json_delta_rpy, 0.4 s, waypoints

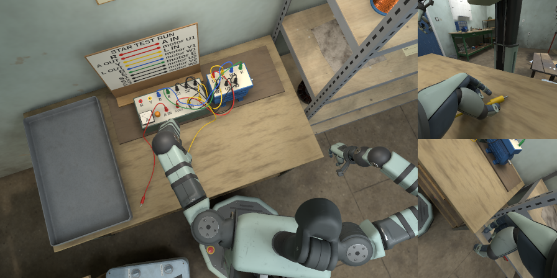R 383 -257 971, -28 -16 -94, 81 49 -33, 17, tips 13 18 104, 13 60 105, 5 36 63, -8 34 56. L 284 358 843, -69 12 -71, 19 98 -1, 13, tips 13 -22 104, 13 -57 105, 5 -37 62, -8 -34 55. Base. Camera 96 211 2268, 24 3 -97, 11 -99 0

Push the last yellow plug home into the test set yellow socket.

{"right": {"position": {"x": 0.0, "y": 0.2, "z": 0.1}, "thumb": {"thumb_x": 0.1, "thumb_y": -0.1, "thumb_z": 0.0}, "index": {"index_x": -0.2, "index_y": 0.1, "index_z": 0.0}, "middle": {"middle_x": 0.7, "middle_y": 0.0, "middle_z": 0.3}, "ring": {"ring_x": 0.0, "ring_y": -0.2, "ring_z": 0.1}}, "left": {"position": {"x": -5.0, "y": 1.8, "z": -12.7}, "rotation": {"roll": 0.1, "pitch": 0.0, "yaw": 0.4}, "grip": 0.15, "thumb": {"thumb_x": 0.2, "thumb_y": -0.1, "thumb_z": 0.1}, "index": {"index_x": 0.0, "index_y": 0.5, "index_z": 0.3}, "middle": {"middle_x": 0.5, "middle_y": 0.0, "middle_z": 0.1}, "ring": {"ring_x": 0.0, "ring_y": 0.0, "ring_z": 1.0}}, "base": {"forward": 0.3, "left": -0.1, "turn_left": 0.0}}
